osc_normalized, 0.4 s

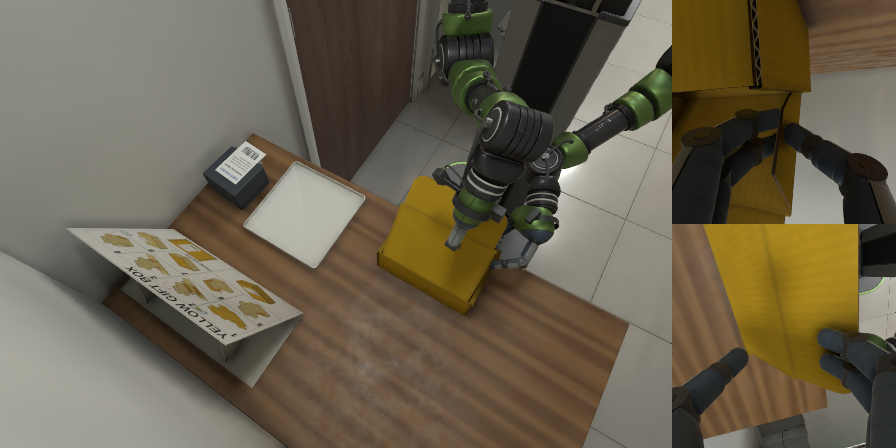R 526 49 244, -12 1 -99, -99 11 12, 58, tips 0 -39 145, 12 35 146, -12 37 147. L 502 114 115, 91 -29 -30, 34 93 14, 0, tips 0 7 142, 12 -9 144, -12 -5 144. Base. Camera 930 104 979, -34 -32 -88, -55 83 -9

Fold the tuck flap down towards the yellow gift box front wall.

[-0.059, -0.002, -0.252, -0.019, -0.083, 0.004, 0.04, 0.000, 0.000, 0.000, 0.000, 0.007, -0.003, 0.000, 0.000, 0.000, 0.000, 0.000, 0.000, 0.000, 0.000, 0.000, 1.00, 0.000, 0.000, 0.000, 0.000, 0.000, 0.000, 0.000, 0.000, 0.000, 0.000, 0.000, 0.000]
